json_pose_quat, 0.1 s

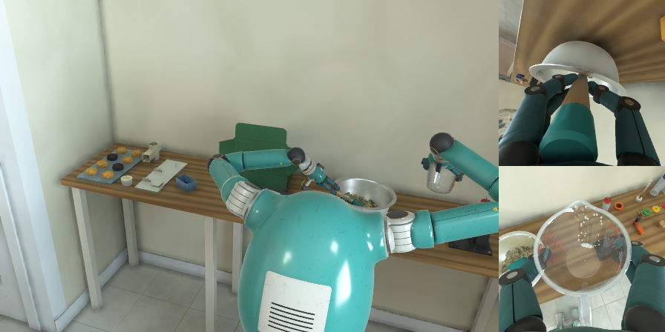R 484 -365 321, 68 -19 -71, -27 -96 0, 94, tips 0 -56 146, 12 57 147, -12 54 147. L 511 16 147, 38 -62 -69, 74 65 -19, 11, tips 0 14 144, 12 -13 146, -12 -14 146. Base. Camera -1079 -153 1027, 85 28 -45, 33 -94 3
{"right": {"position": [0.484, -0.365, 0.321], "rotation": [0.053, 0.916, -0.124, 0.378], "gripper": 0.094, "thumb": [0.000, -0.056, 0.146], "index": [0.012, 0.057, 0.147], "middle": [-0.012, 0.054, 0.147]}, "left": {"position": [0.511, 0.016, 0.147], "rotation": [0.317, 0.343, 0.852, -0.238], "gripper": 0.011, "thumb": [0.000, 0.014, 0.144], "index": [0.012, -0.013, 0.146], "middle": [-0.012, -0.014, 0.146]}, "base": [0.000, 0.000, 0.000]}

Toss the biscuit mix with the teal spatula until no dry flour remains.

{"right": {"position": [0.484, -0.365, 0.323], "gripper": 0.079, "thumb": [0.000, -0.020, 0.142], "index": [0.012, 0.028, 0.146], "middle": [-0.012, 0.024, 0.145]}, "left": {"rotation": [0.316, 0.343, 0.852, -0.237], "gripper": 0.000, "thumb": [0.000, 0.009, 0.142], "index": [0.012, -0.007, 0.143], "middle": [-0.012, -0.009, 0.144]}}
